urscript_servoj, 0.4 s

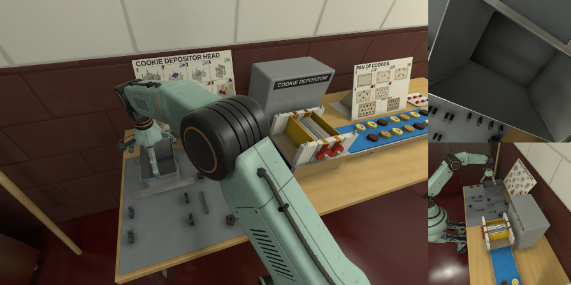R joints -26 38 61 -5 71 27, 546 266 926, 0 -1 -100, 100 1 0, 142, tips 0 -95 139, 82 47 139, -82 48 139. Torso joints 184. Base. Camera 56 187 1437, 68 -21 -70, -29 -96 0
servoj([-0.4557, 0.6617, 1.0701, -0.0937, 1.2426, 0.4666])
rq_move(0)
set_thumb([0.000, -0.095, 0.139])
set_index([0.082, 0.047, 0.139])
set_middle([-0.082, 0.048, 0.139])
set_torso([0.184])
set_base([0.000, 0.000, 0.0000])

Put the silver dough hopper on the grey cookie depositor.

servoj([-0.4483, 0.6627, 1.1008, -0.0930, 1.2099, 0.4618])
set_base([0.000, 0.000, -0.0001])
